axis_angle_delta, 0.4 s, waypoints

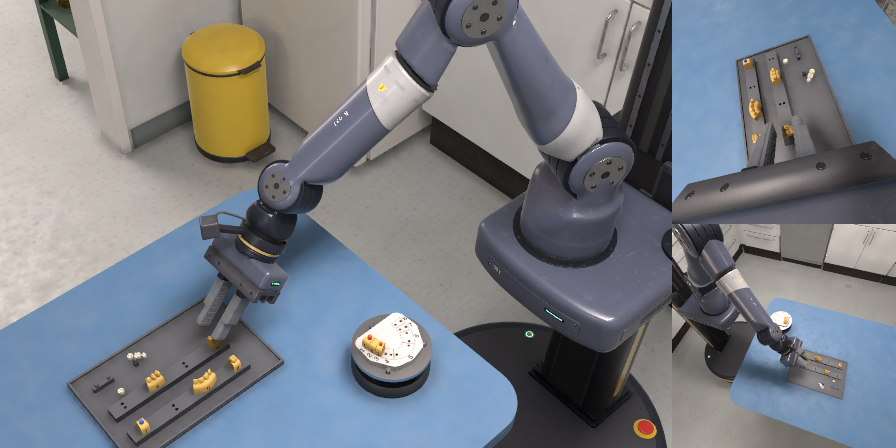R 615 -168 62, 66 2 -75, 3 -100 0, 24. Base. Camera 985 540 1061, -45 -54 -72, -77 64 0

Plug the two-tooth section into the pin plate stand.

position: 0.0 0.0 -2.5; rotation: 0.36 0.89 -0.29 0.1
base: 0.0 0.0 0.0
